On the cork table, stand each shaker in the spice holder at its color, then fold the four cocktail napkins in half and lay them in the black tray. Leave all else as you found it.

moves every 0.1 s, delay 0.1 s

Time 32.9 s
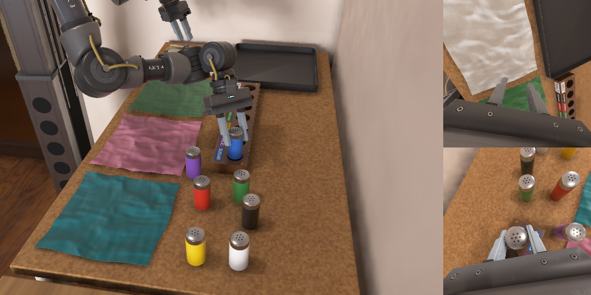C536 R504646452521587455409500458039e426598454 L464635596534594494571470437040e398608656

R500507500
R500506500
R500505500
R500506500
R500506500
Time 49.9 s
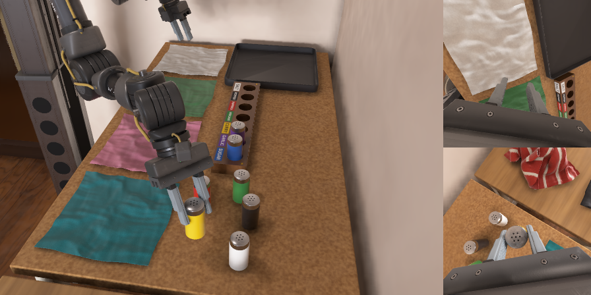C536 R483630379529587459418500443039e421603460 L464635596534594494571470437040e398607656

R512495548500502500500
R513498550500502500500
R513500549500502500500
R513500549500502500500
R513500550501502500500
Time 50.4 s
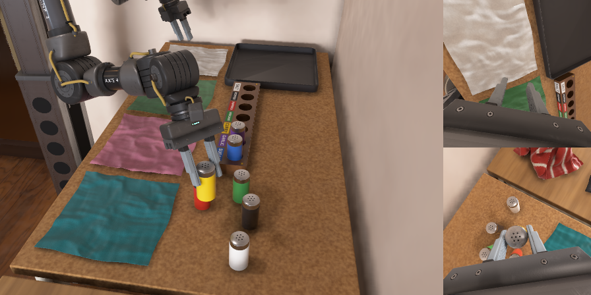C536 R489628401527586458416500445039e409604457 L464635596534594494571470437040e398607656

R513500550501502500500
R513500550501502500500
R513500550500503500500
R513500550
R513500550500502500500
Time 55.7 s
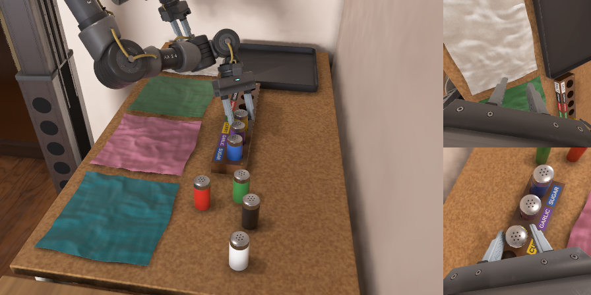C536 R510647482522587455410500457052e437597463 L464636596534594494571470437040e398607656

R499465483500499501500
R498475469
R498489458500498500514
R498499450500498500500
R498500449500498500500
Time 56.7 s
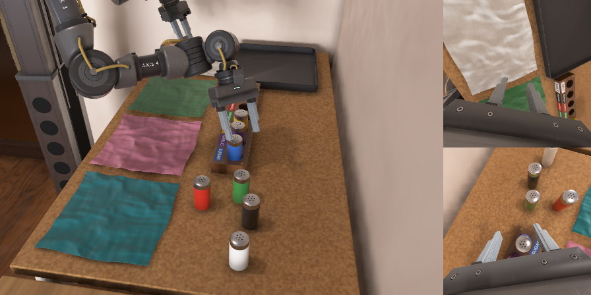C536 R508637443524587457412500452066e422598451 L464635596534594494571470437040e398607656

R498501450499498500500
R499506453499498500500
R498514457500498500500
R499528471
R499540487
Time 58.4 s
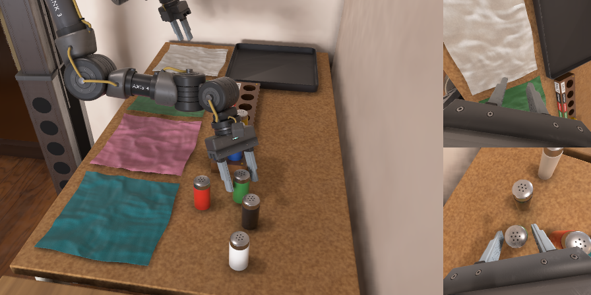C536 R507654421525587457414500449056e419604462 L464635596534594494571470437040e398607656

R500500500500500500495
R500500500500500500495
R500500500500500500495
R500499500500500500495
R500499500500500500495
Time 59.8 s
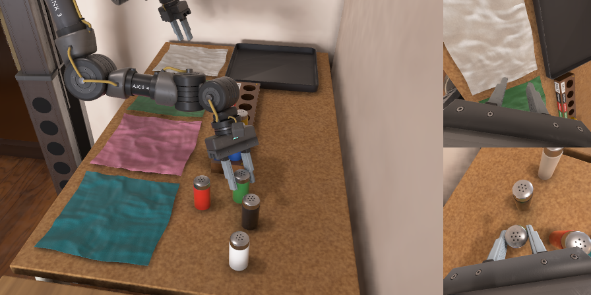C536 R507654421525587457414500450039e419604462 L464635596534594494571470437040e398607656

R500462500
R500454501
R500450502
R501452507500500499500
R502466521500501499500
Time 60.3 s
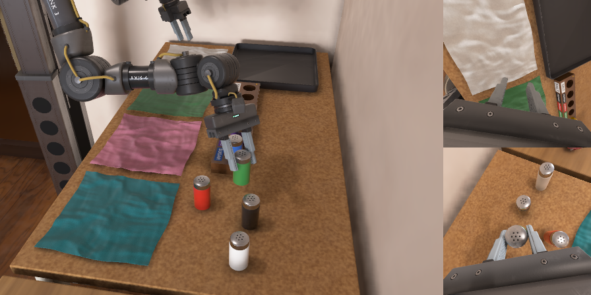C536 R507635422525587457414500449039e419600453 L464635596534594494571470437040e398607656

R503481536
R503493547500502501500
R503497550500502500500
R503499551500502500500
R503500550
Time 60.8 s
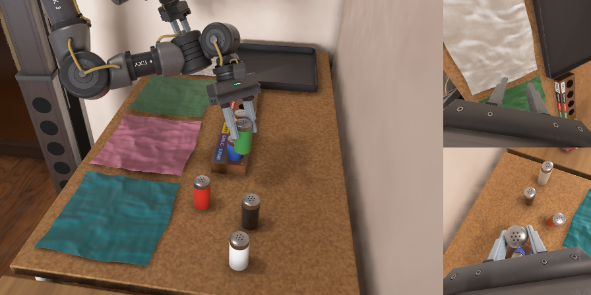C536 R508628440524586456413500452039e423595446 L464636596534594494571470437040e398607656

R504500551501502500500
R504500551
R504500551500502500500
R503500551
R503500551500502500500
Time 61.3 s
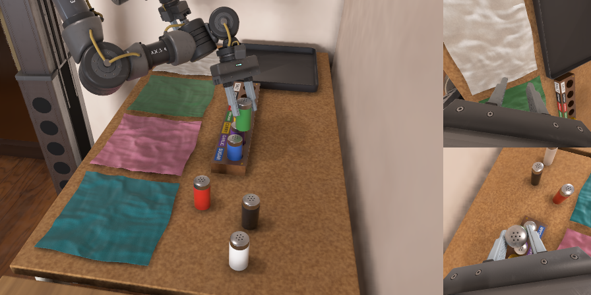C536 R510628464523586455411500454039e434592450 L464635596534594494571470437040e398607656

R503500550
R503499551501501500500
R503500550501501500500
R503505548501502500500
R503513543500502500500
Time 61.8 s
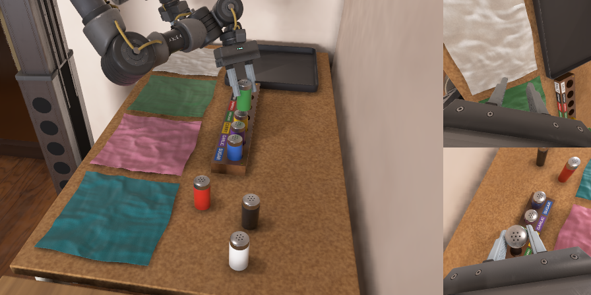C536 R511628488522586455410500456039e445592463 L464635596534594494571470437040e398607656

R501528529
R501538514
R499538503
R499527499
R499514500
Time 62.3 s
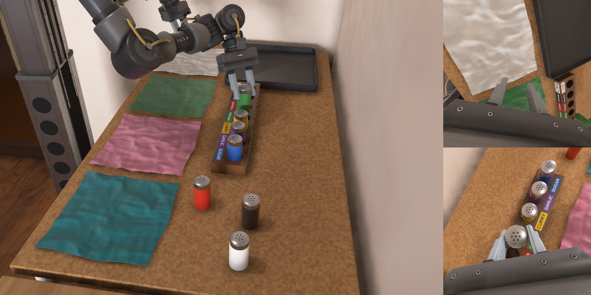C536 R512642498521586454409500458039e444595471 L464636596534594494571470437040e398607656

R500505500
hold
hold
hold
hold
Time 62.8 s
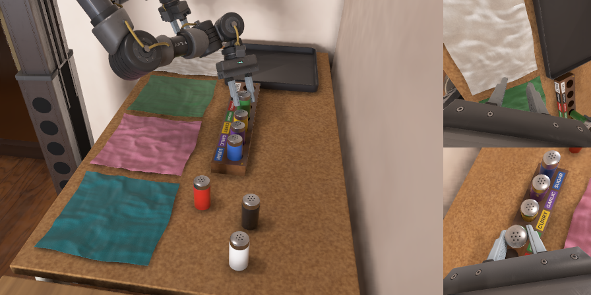C536 R512645498521586455410500457039e443596472 L464636596534594494571470437040e398607656

R500501500
R500503500
R500505500
R500505500
R500506500
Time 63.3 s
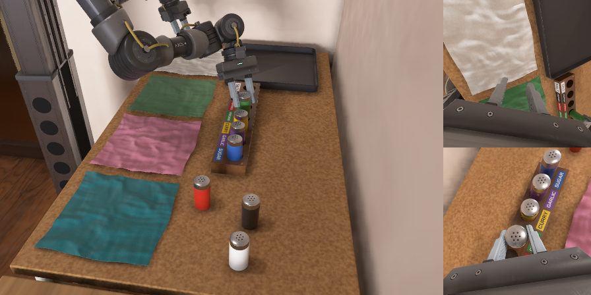C536 R512646497521586454409500457039e443596472 L464636596534594494571470437040e398607656

R500506500
R500507500
R500506500
R500506500
R500506499
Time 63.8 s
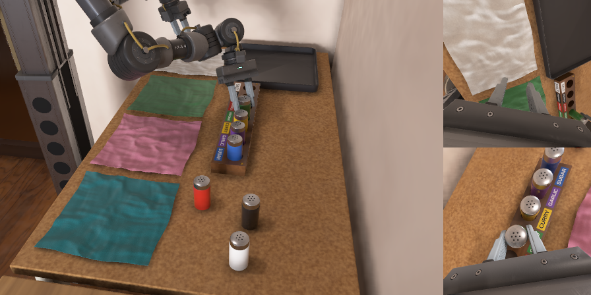C536 R512649498521586455409500457039e442597474 L464636596534594494571470437040e398607656

R500506499
R499506500
R499506500
R500500500
hold
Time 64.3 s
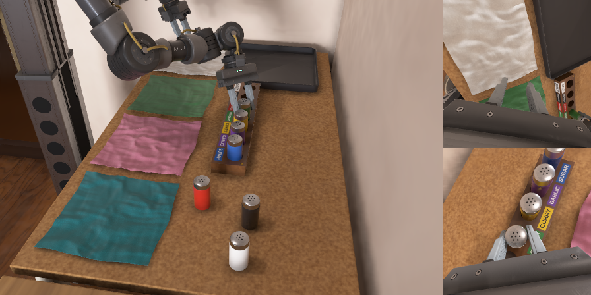C536 R512651498522586454409500458039e442597474 L464635596534594494571470437040e398607656

hold
hold
hold
hold
R500500499500500500513
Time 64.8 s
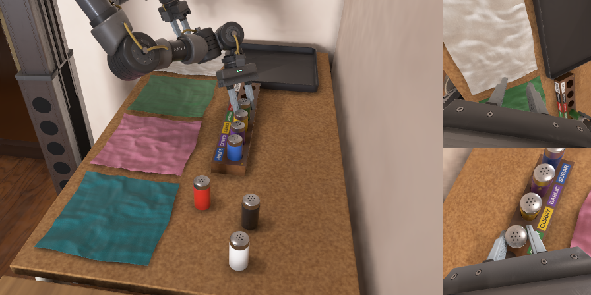C536 R512651498521587455410500457039e442597474 L464636596534594494571470437040e398607656

hold
hold
hold
hold
hold
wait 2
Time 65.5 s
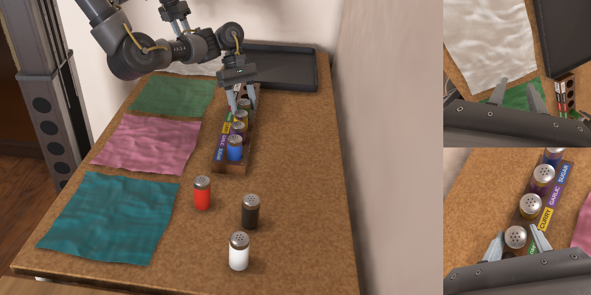C536 R512651497521587455409500457052e442597474 L464635596534594494571470437040e398607656

R500489501
R499477500
R498466495
R495465486
R491475473500499500500
R487488461
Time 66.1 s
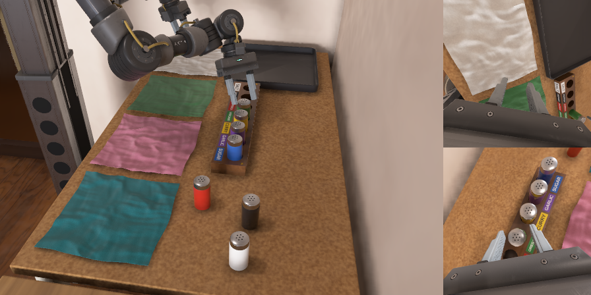C536 R511639494522586455410500457052e443594466 L464636596534594494571470437040e398607656

R484498454500499501500
R484500453500499500514
R484500453500498500500
R484500453
R484500453
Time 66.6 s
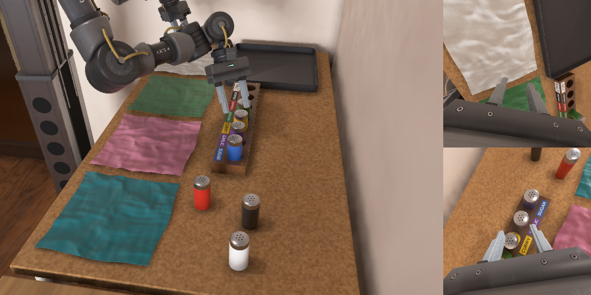C536 R504637473523587456411501455060e429595451 L464635596534594494571470437040e398607656

R484500453499499500500
R484500453
R485500453499498500500
R485500454
R484500454500498500500
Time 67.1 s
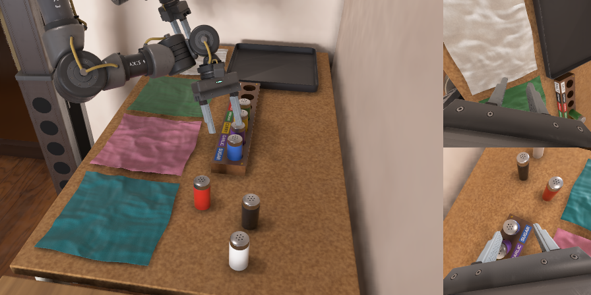C536 R496637451524587456412500453066e413597443 L464635596534594494571470437040e398607656

R484500454
R484500454
R485500454499499500500
R485501453
R486507456499498500500
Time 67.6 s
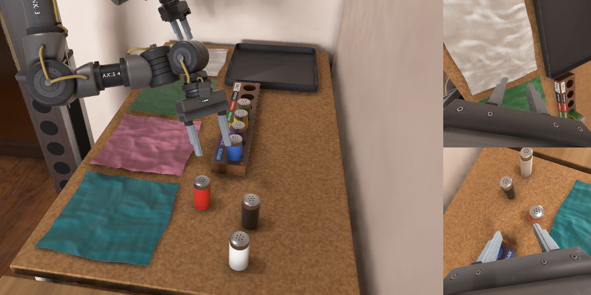C536 R489637429525587457413500451066e400602450 L464635596534594494571470437040e398607656

R488515462
R491530476
R496540489
R500538498
R502527501
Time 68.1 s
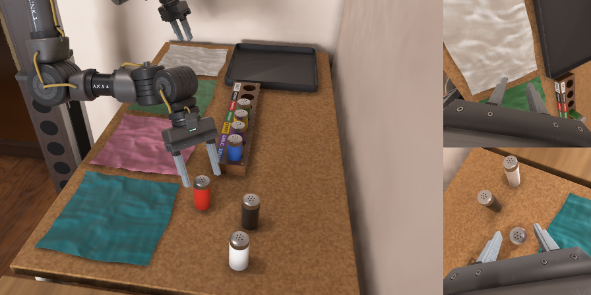C536 R484649415525587457414500450066e398609464 L464635596534594494571470437040e398607656

R501514501
hold
hold
hold
hold
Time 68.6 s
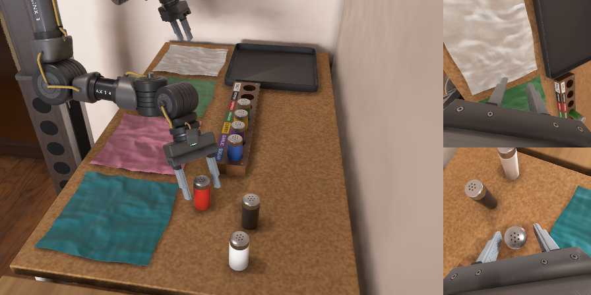C536 R484654416525586456414500450066e398609466 L464636596534594494571470437040e398607656

hold
R501500501500500500495
hold
R500499500
R500499500500500500495
hold
R500500500500500500495
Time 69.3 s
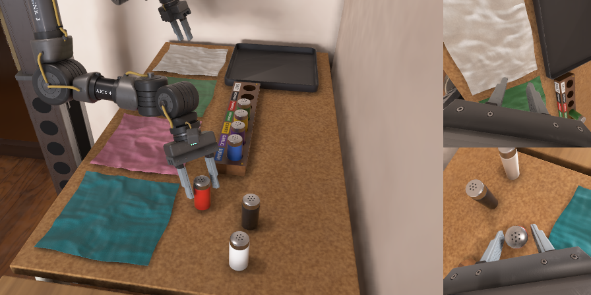C536 R484654416525586456414500450056e398609466 L464635596534594494571470437040e398607656

hold
R500500500500500500495
hold
R500500500500500500495
hold
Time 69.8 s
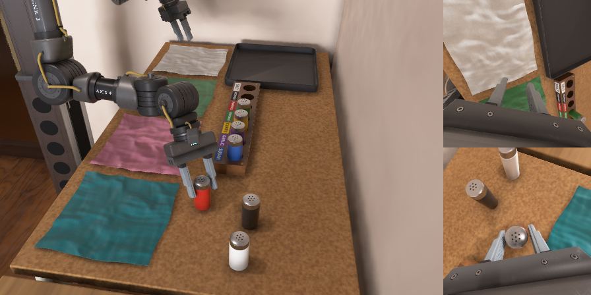C536 R484654416525586456414500450041e398609466 L464635596534594494571470437040e398607656

R500500500500500500495
hold
hold
hold
R500500500501500500495
hold
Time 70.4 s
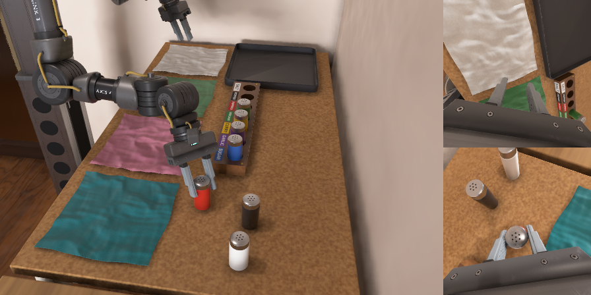C536 R484654416525586456414500450039e399609466 L464635596534594494571470437040e398607656

hold
hold
R500489500
R500477500
R500463500
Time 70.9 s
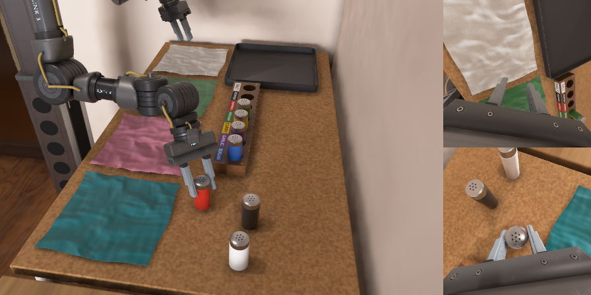C536 R484652416525587457414500450039e398609464 L464636596534594494571470437040e398607656

R499456500
R500451501499500500500
R502452505
R507465518500501500500
R511479532
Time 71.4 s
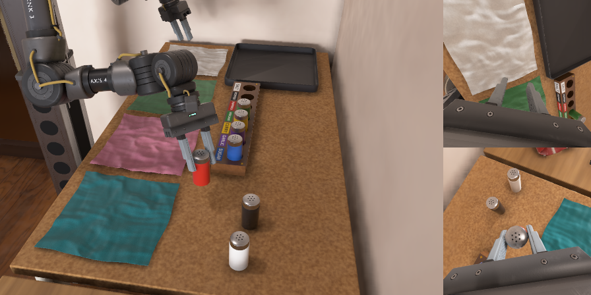C536 R484631417525586456414500449039e398603450 L464635596534594494571470437040e398607656

R514492543
R514497547500501500500
R514499548
R514500548500501500500
R514500547501501500500
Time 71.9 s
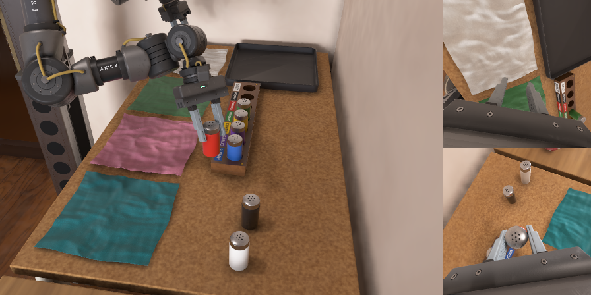C536 R491628437525586456413500451039e407596440 L464635596534594494571470437040e398607656

R515500547
R515500548501501500500
R515500548500501500500
R515499548500502500500
R515499548
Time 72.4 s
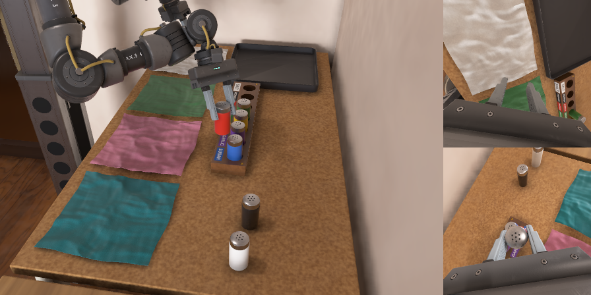C536 R498628459524586455412500453039e423594444 L464635596534594494571470437040e398607656

R514499548501501500500
R514500547
R514500547501501500500
R514500547500501500500
R514499547500501500500
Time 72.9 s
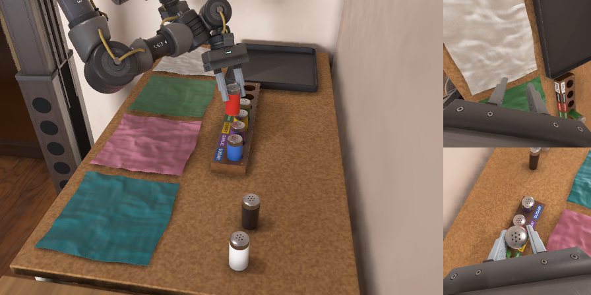C536 R505628482522586455411500455039e437594458 L464635596534594494571470437040e398607656

R514499547500501500500
R514499547
R514501546500501500500
R513506544501501500500
R512514540501501500500
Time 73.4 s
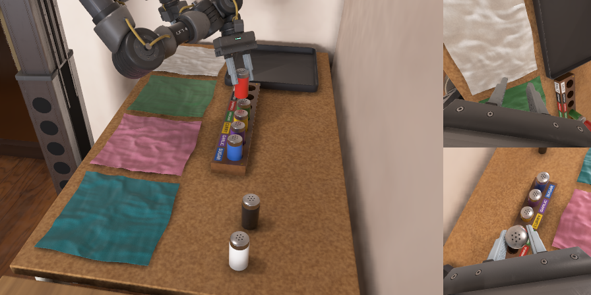C536 R512629504521586454410499456039e449593475 L464635596534594494571470437040e398607656

R507528526
R503538512
R500537502500500499500
R499527499
R499513499
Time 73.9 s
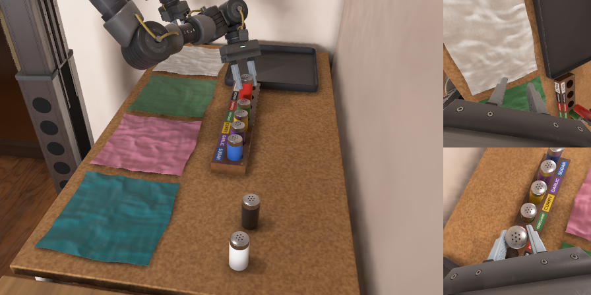C536 R515642513521586454410500457039e448595483 L464636596534594494571470437040e398607656

R500505500
hold
hold
hold
hold
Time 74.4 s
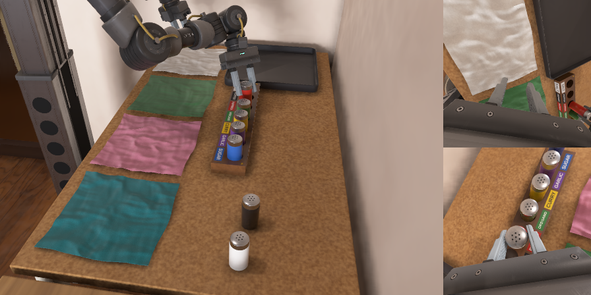C536 R515645513522586454410500457039e448595484 L464636596534594494571470437040e398607656

R500500499
R500502500
R500505500
R500506500
R500506500
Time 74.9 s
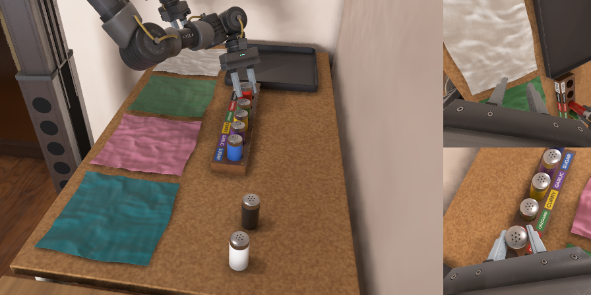C536 R515646513522586454410500457039e447595484 L464636596534594494571470437040e398607656

R500506500
R500506500
R499506500
R499506500
R500506500
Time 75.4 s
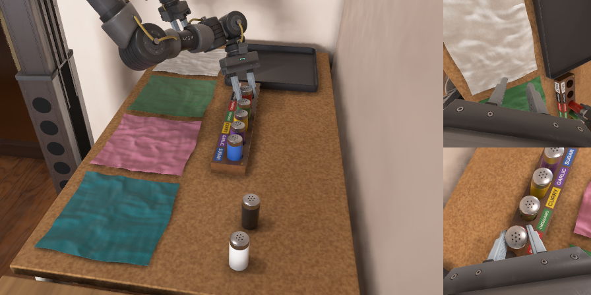C536 R515649513522586454410500457039e447596485 L464636596534594494571470437040e398607656

R500506500
R500506500
R499506500
R500500500
hold
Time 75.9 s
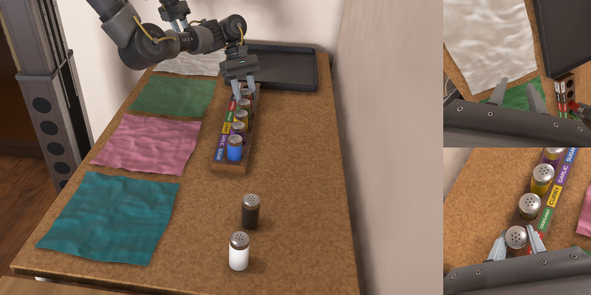C536 R515651513522586454410500457039e446596486 L464635596534594494571470437040e398607656

hold
hold
hold
hold
R500500500500500500513
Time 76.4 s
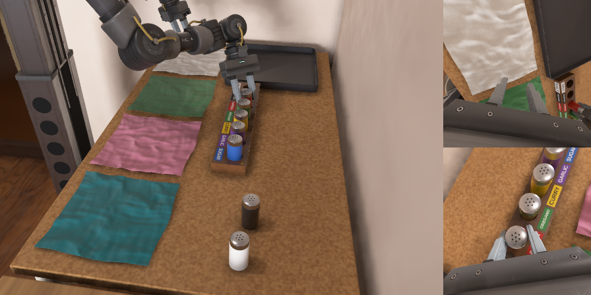C536 R515651513522586454410500457039e446596486 L464635596534594494571470437040e398607656

hold
hold
hold
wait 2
R500488500
R500476499
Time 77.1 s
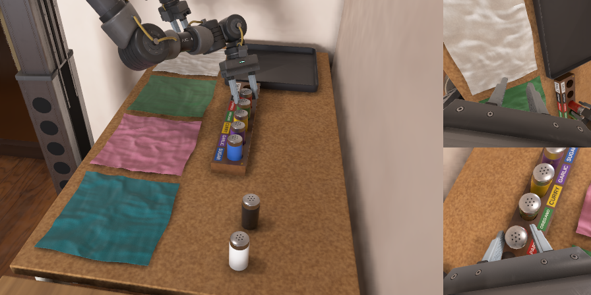C536 R515651513522586454410500457052e446596485 L464635596534594494571470437040e398607656

R500465492
R499465482
R499475468500499500500
R499489456500498500500
R499499449500498501500
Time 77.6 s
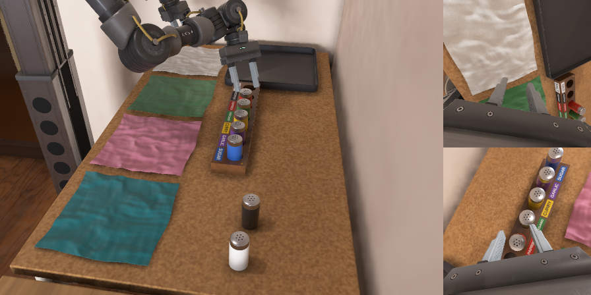C536 R514637505522586455410500456052e446595474 L464636596534594494571470437040e398607656

R499501448500498501500
R499500449500498500500
R498500448499497500514
R498500448
R498500448500498500500
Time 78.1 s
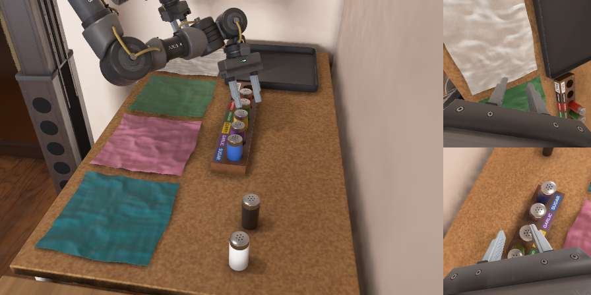C536 R514637480523587456412500453052e436596460 L464636596534594494571470437040e398607656

R499500448500498500500
R499500448500497500500
R499499448
R498500449500498500500
R498500449499498499500
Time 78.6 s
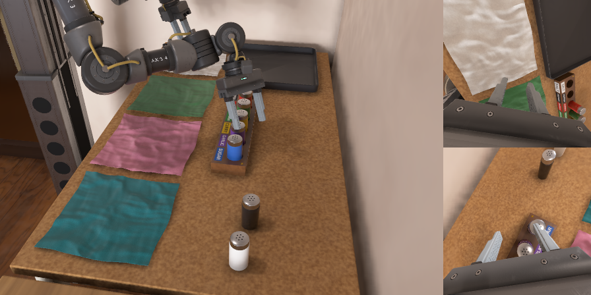C536 R513637455525587457414500450066e426598454 L464635596534594494571470437040e398607656

R499500449499498499500
R499499448499498500500
R499500448500498500500
R498500449500497500500
R498500449
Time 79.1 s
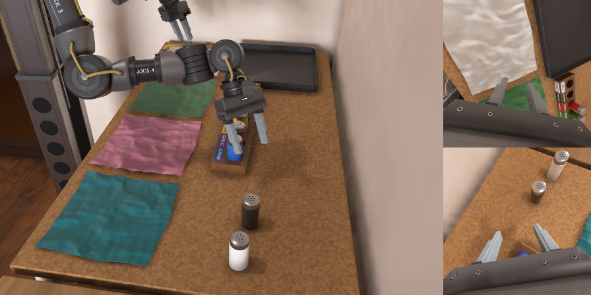C536 R512638430527587458416500446066e421600455 L464635596534594494571470437040e398607656

R498499449499498500500
R499500449500498500500
R499505451500498500500
R499513455500498500500
R499528470
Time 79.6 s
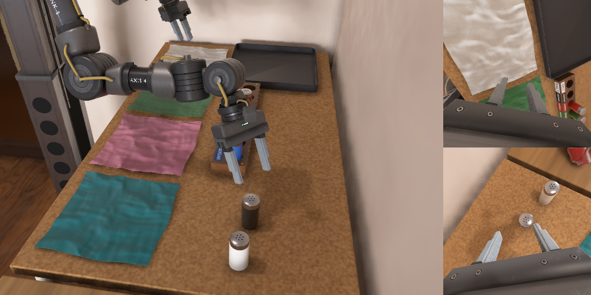C536 R512639406528587459418500443066e423599454 L464635596534594494571470437040e398607656

R499539485
R500538497
R500527500e500499498
R500514501
hold
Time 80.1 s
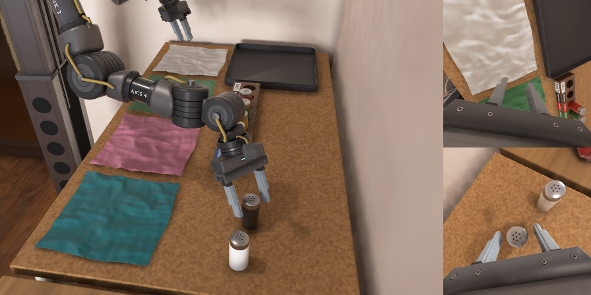C536 R511653401528587459418500443066e424598453 L464636596534594494571470437040e398607656

hold
hold
R501500500500500500495
hold
hold
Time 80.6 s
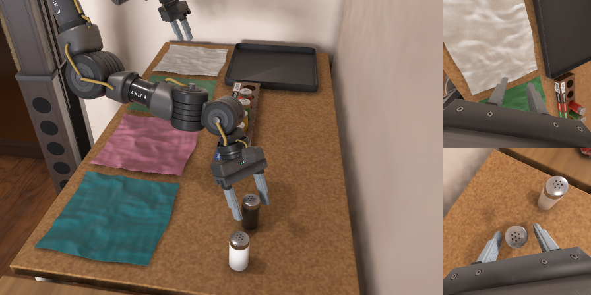C536 R511654401528587459418500443061e425598453 L464636596534594494571470437040e398608656

R499499500500500500495
hold
R500500500500500500495
hold
R500500501500500500495
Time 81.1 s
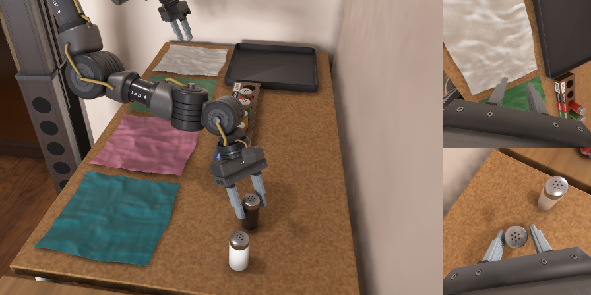C536 R511654401528587459418500443051e425598453 L464635596534594494571470437040e398608656

hold
R499500500500500500495
hold
R500500500500500500495
hold
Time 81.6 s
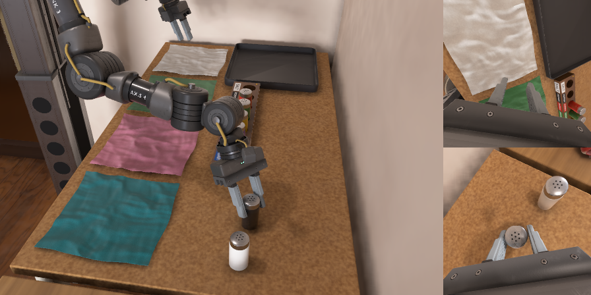C536 R511654401528587459418500443039e424598453 L464635596534594494571470437040e398608656

R501500500500500500495
hold
hold
hold
R500488500
R500476500
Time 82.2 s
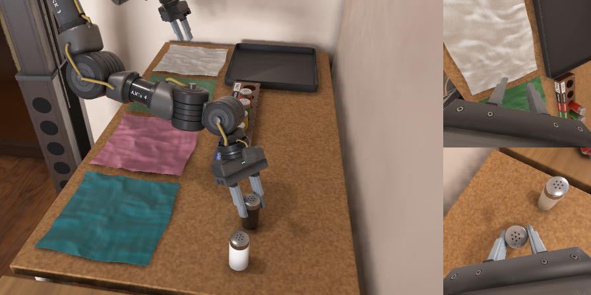C536 R511653401528587459418500443039e424598453 L464636596534594494571470437040e398608656

R500461500500499499500
R500454501
R500449503
R500452508
R501466523499501500500
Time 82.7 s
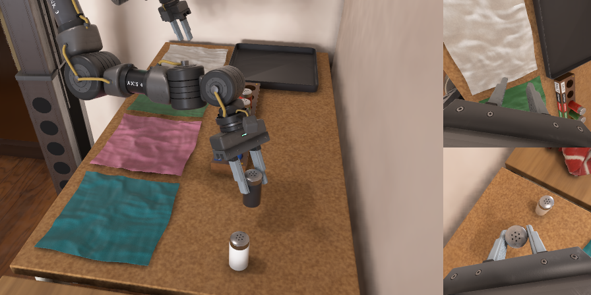C536 R511632402529587460419501442039e424598453 L464635596534594494571470437040e398608656

R502482538499502500500
R502495549500502500500
R502498551500502500500
R502501552
R502501551500502500500
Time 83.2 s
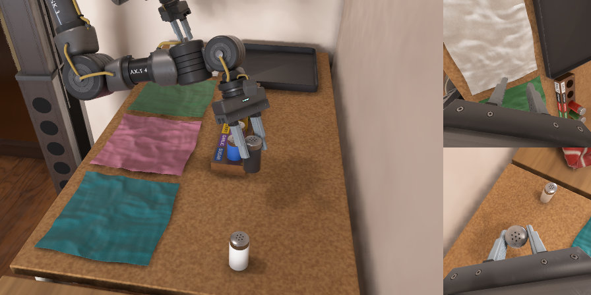C536 R512628423528586458417500444039e422599453 L464635596534594494571470437040e398608656

R502500550501502500500
R503499550501502500500
R503499552501502500500
R502500552500502500500
R502500551500502500500
